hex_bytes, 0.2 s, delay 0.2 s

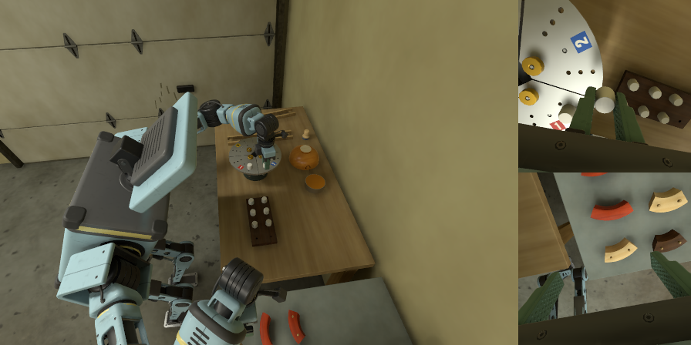R -37 744 184, 1 100 0, 15 0 -99, 110. L 27 790 761, 0 100 -1, 27 -1 -96, 23. Base. Camera 1769, 0 74 67, 100 0 0

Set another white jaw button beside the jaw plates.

8008008008008008000008047BE87A800800800FCB800800800
